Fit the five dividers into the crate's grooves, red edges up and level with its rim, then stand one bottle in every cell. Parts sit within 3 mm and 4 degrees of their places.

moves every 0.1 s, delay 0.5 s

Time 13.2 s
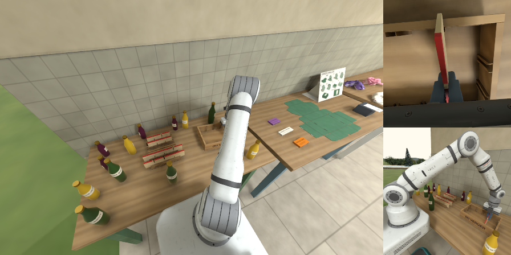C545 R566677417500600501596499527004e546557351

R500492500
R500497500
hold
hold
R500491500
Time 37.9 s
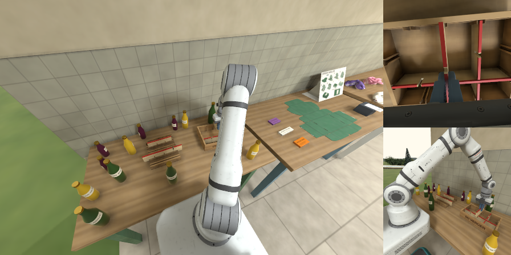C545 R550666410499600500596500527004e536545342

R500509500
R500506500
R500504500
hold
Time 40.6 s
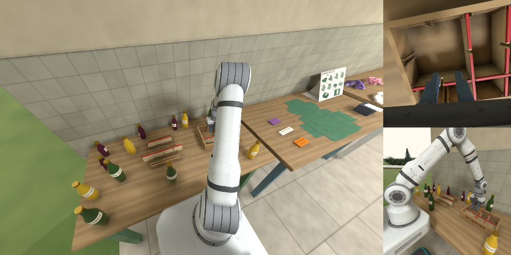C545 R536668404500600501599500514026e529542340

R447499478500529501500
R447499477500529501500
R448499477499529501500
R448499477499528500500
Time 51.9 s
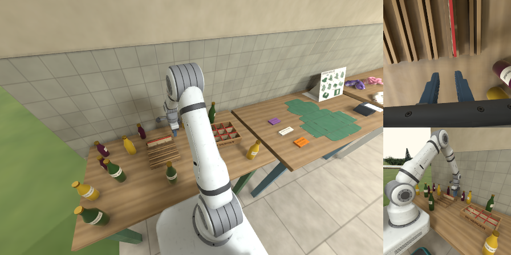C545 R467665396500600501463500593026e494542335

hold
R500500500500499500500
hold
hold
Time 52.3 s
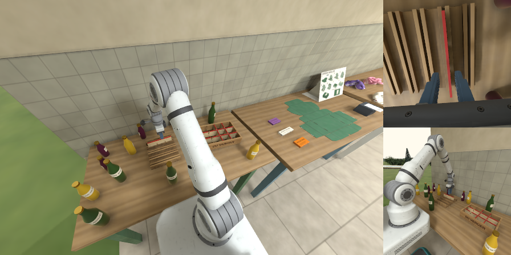C545 R446667391500600501462500592026e483546333

R500505500
R501511500
R500519500
R500523500
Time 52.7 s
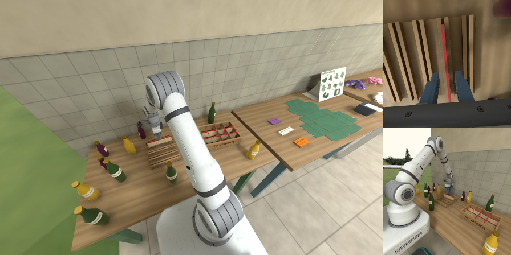C545 R442668390500600500461500592026e481547333

R500521500
R500515500
R500508500
hold
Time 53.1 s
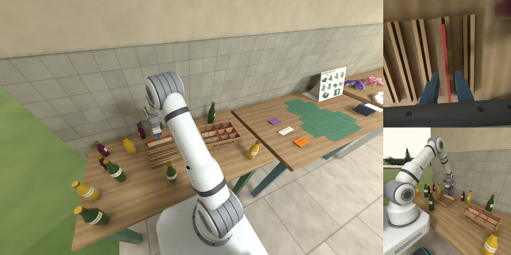C545 R442669390500600500461500592026e480548334

hold
R501499500500500500474
hold
hold
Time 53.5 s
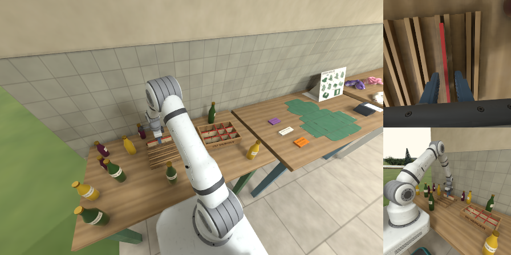C545 R442678390500600500461500592026e478552337

hold
hold
hold
hold
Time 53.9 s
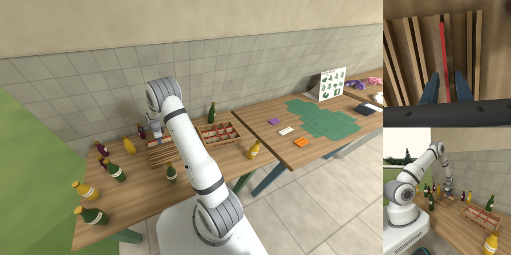C545 R442679391500600500461500592026e478553337

hold
R500490500
R501480500
R508475501
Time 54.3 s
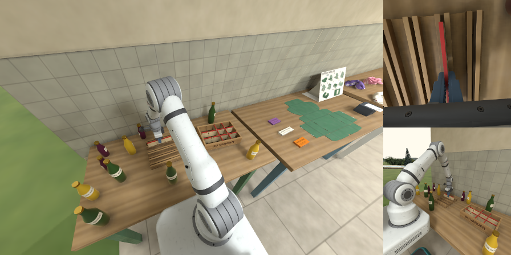C545 R443679390500600500461500592004e478553337

R518476502500501500500
R533478505500505500500
R547481507500512500500
R555484509500523500500
R557487509500533500500
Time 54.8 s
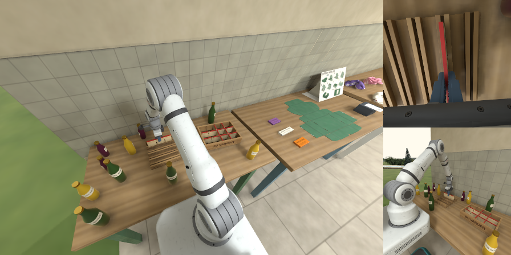C545 R443674391500600500461500592004e479551336

R557489509499538500500
R558490508499539500500
R558491509500539499500
R558492509500539499500
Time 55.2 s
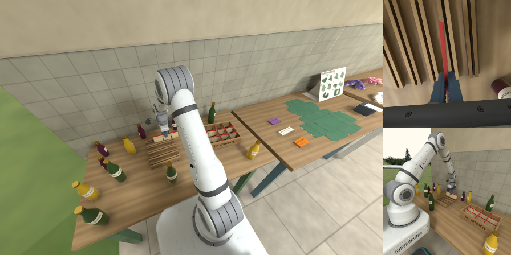C545 R458665393500600501472499596004e488543334

R558494509500539499500
R558496509500539500500
R558498509500539500500
R558500509500538499500
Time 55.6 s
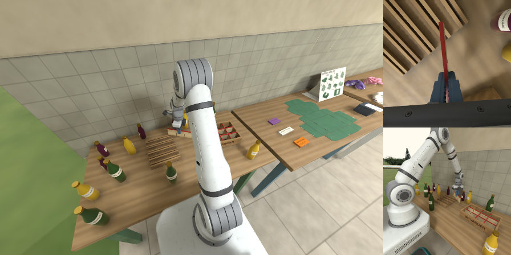C545 R482661397499600500526500597004e501538333

R557502509500534499500
R553503509500527499500
R542505507500516500500
R528506504500507500500
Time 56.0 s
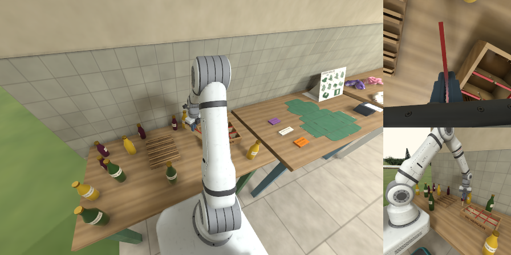C545 R506659401499600500573500568004e513536334

R514505502
hold
hold
hold
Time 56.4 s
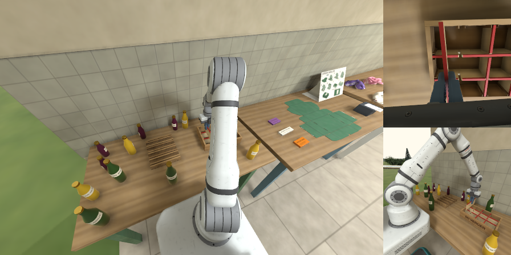C545 R529659405500600500596500530004e524538336

hold
R499506500
R499513500
R499517500
R500517500
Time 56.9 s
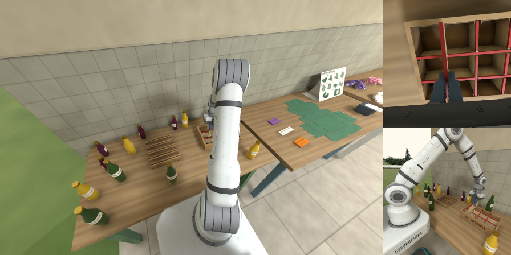C545 R534661405500600500596500527004e528539338

R500519499
R500522499
R500522500
R500520500
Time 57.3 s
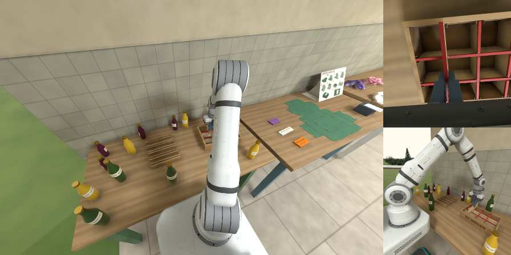C545 R534665405500600500596500527004e528541339

R500515500
R500510499
R500505500
R500503500
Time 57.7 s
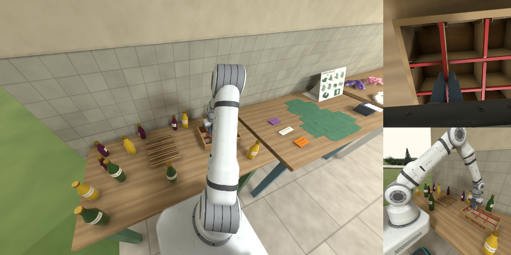C545 R534673405500600500596500527004e528545343

hold
hold
hold
R500500500500500500522
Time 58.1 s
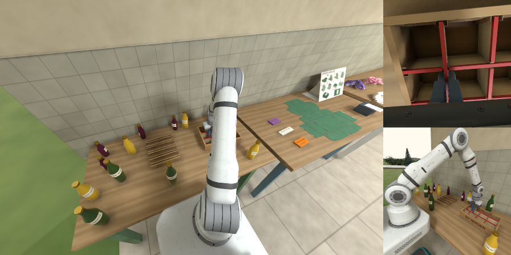C545 R534679405500600500596500527004e529548347

hold
hold
hold
hold
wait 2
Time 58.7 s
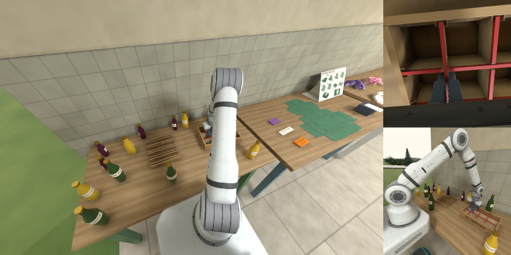C545 R534679405500600501596500527004e529549347

hold
R500490499500500500520
R499480500
R495472502
R488472504
R474472510501500500500
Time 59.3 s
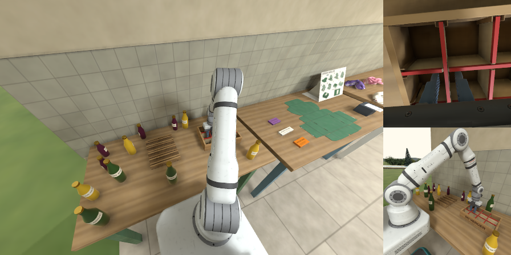C545 R534679405500600500596500527026e529549347

R460473514502500501500
R452476517504500501500
R449479519506500501500
R448481518507500502500
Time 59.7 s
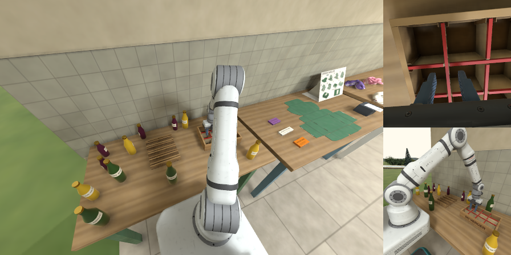C545 R533673406500600501596500527041e528545344

R447482518507500503500
R447483517507500503500
R446483518507500502500
R447485520506500501500
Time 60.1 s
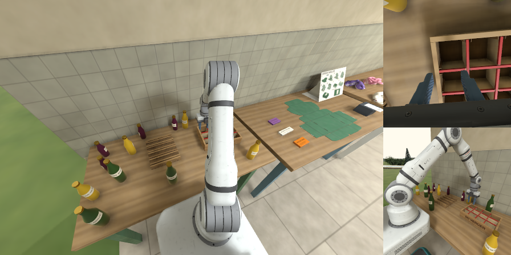C545 R519662411499600504596500527046e521541340

R448488523504500501500
R452493527
R456496528
R468502523
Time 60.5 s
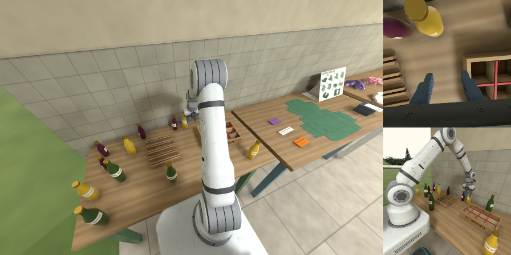C545 R497654418496599513596500527046e511540338

R479505516
R491504508
hold
hold
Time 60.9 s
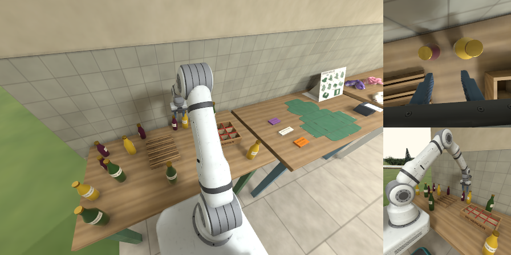C545 R475649427495598519596500526046e501544340

hold
hold
R500500500
R500503500
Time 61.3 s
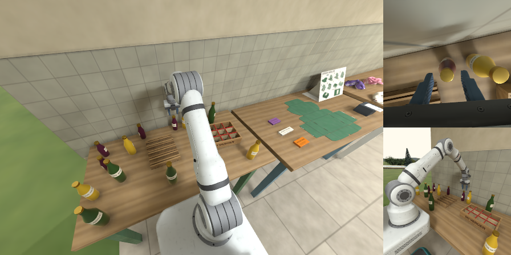C545 R465650434495598519596500526046e496551345

R500508500
R500515499
R500520499
R500521499
R500517500
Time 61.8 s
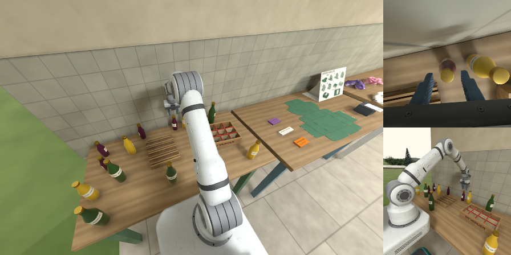C545 R465650434495598519596500526046e496551345

R500511500
R500505500
hold
hold
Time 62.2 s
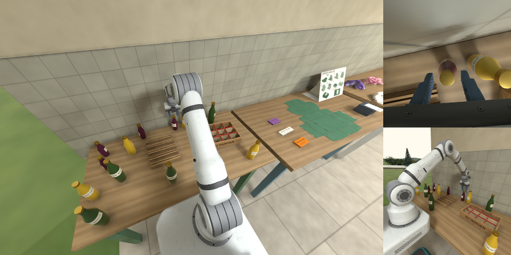C545 R465654434495598519596500526046e495553347

R500499500500500500460
R500499500500500500460
R500499500500500500460
R500499500500500500460
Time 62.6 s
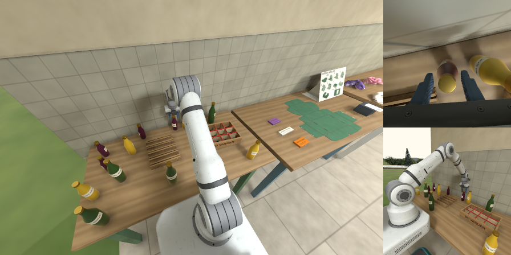C545 R465661434495598519596500526046e495556348

R500500500500500500465
hold
hold
hold
hold
